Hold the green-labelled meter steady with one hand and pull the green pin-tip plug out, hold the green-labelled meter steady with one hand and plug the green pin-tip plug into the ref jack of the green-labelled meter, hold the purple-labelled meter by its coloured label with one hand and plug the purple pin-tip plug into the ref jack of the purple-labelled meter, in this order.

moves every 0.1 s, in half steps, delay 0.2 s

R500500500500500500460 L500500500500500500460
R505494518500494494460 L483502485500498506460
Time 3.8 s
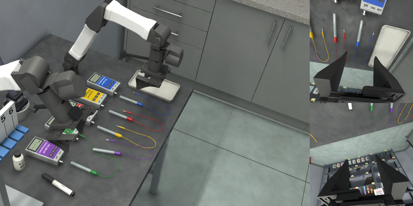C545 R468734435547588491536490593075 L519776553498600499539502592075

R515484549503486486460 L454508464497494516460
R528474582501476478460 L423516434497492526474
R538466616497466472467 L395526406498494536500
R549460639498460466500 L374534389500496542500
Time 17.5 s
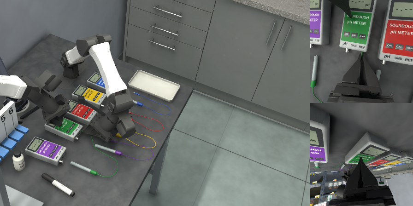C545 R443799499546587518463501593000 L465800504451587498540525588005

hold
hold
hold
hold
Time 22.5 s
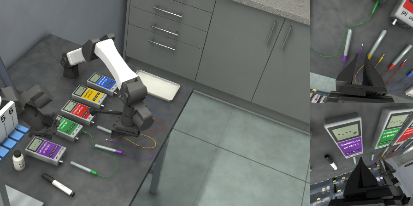C545 R439787477549586512518476595000 L495795497491600501516501599021

R496540500496502506500 L494544498506500500500
R498550500494502506500 L492552498
R500552500 L490560503
R504546500 L490560507
R504538500 L492556506508500500500
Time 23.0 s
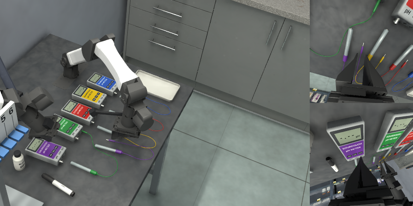C545 R438792477546588511519479596000 L494797496491600501516501599021

R500536500498502498500 L496548502
R492538496498502504500 L498542498504500498500
R471542486493500514500 L496544500
R451544479489498523500 L494548506
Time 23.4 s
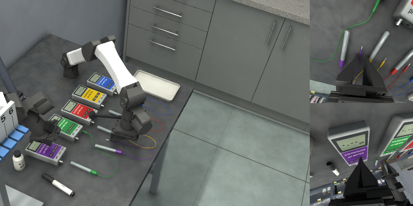C545 R437796477545589510519480596000 L493801497491600502517500599021

R445544479 L492544506508500502500
R445544479491498526500
L496530502
hold
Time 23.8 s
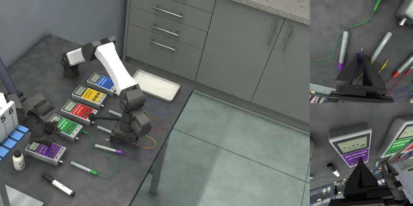C545 R437797476545589509519480596000 L493803497491600502517499599021

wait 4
R412558463482496539500 L496530502506498500479
R379572445475496555500
R349584434470496569500
R326592427468494578500
R322590428468494580500
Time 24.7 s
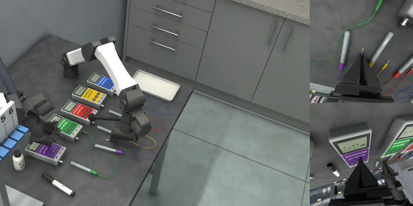C545 R437797476545589508519482596000 L493803496491600501517500599005

hold
hold
R327582435
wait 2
L495474486492502502500
L492428462476504503500
L474410433458506506500
L451404403440508507500
L428410388427512508500
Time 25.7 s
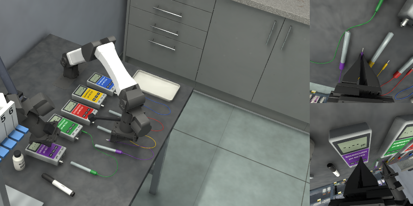C545 R436798475543590506519484597000 L493801495490599498517504599005

L408424379419516512500
L400444379419518514500
L402460381421518514500
L397482404431516514500
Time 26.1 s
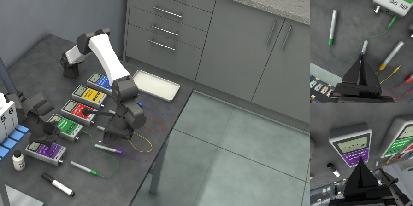C545 R436798475543590506519484597000 L483792483485595472522531592005

L391494432443516513500
L398500459457512512500
L415500475
L441494483476504507500
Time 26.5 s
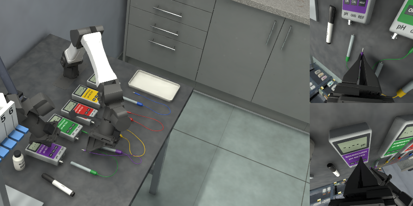C545 R436798475543590506519484597000 L468797476476586455526551582005

L465490488482502503500
L481482487
L489476487
L491472487488500501500
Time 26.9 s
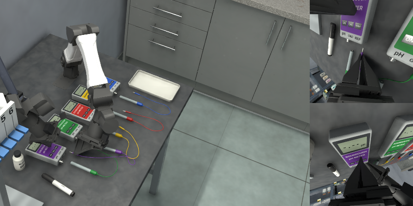C545 R436798475543590506519484597000 L461800476473583451526555579005

hold
L488472493
hold
hold
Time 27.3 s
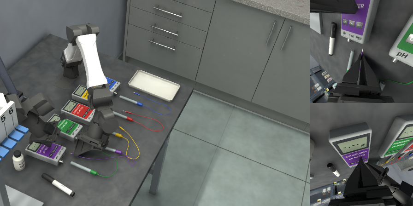C545 R436798475543590506519484597000 L461800475473582449526557578005

hold
hold
hold
hold
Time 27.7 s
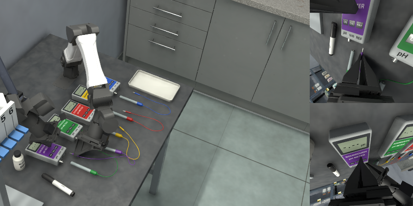C545 R436798475543590506519484597000 L461800475474582449526557578005

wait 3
L484480499492506502500
L480484501492510502500
L474484501492512500500
L470484498492514500500
L468484496
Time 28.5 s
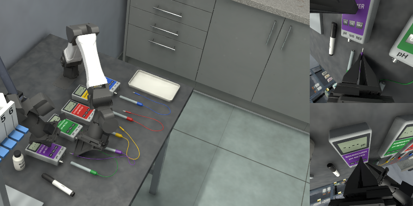C545 R436798475543590506519484597000 L461800475473582449527557578005

L470484496494512500500
hold
L482484499494508502500
L476484509498508506500
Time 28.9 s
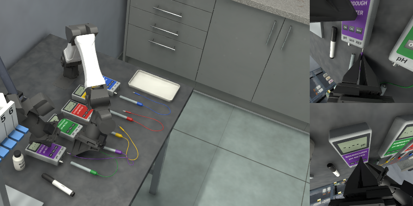C545 R436798475543590506519484597000 L458800474472582450530557577005

L465484518503510512500
L455484526505512516500
L444484531509512521500
L444484533
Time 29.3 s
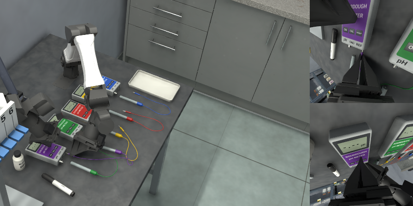C545 R436798475543590506519484597000 L457800474471582450530557577005

hold
L444484531509512521500
hold
hold
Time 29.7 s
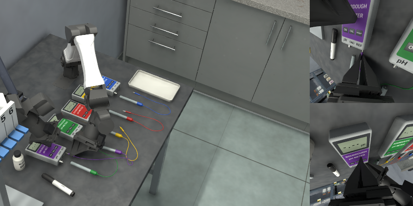C545 R436798475543590506519484597000 L457800475471582451530557577005

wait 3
L481486521505502514500
L509486513501492510500
L517486511502490508500
L516488509
L508488506
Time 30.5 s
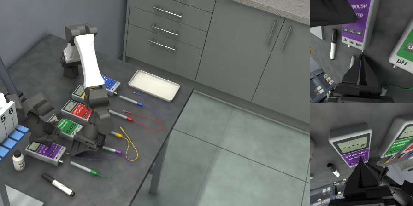C545 R436798475543590506519484597000 L458800475471582451529557577005

hold
hold
hold
hold
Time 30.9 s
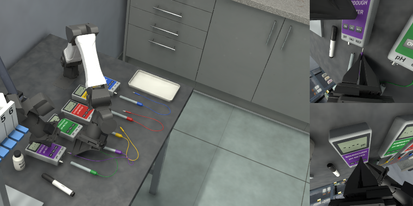C545 R436798475543590506519484597000 L460800475472582450527557578005

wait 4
L494492504502494504500
L492494502504492502500
L488496501504494500500
L486496501
L486496501
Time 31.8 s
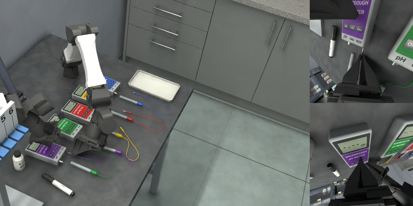C545 R436798475543590506519484597000 L459800475471582450525557579005

L484496501502498498500
hold
L488494505502500500500
L477492511504502506500
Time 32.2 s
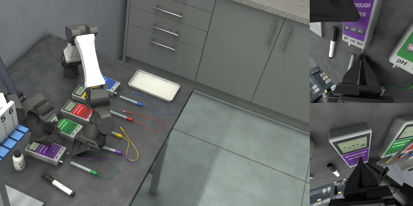C545 R436798475543590506519484597000 L457800475471582451525556579005

L463492518507504512500
L451490523509508519500
L442490529511510523500
L442490531
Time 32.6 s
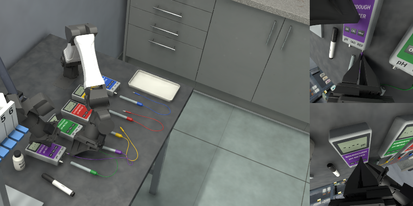C545 R436798475543590506519484597000 L457800475471582451525556579005

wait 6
R342584429468496570500 L440488529507508516500
R356584424467498564500 L434486529505508514500
R368582423465500560500 L418486542507512518500
R378582423463500556500 L403488553511516523500
R380582424463500554500 L395488560515518527500
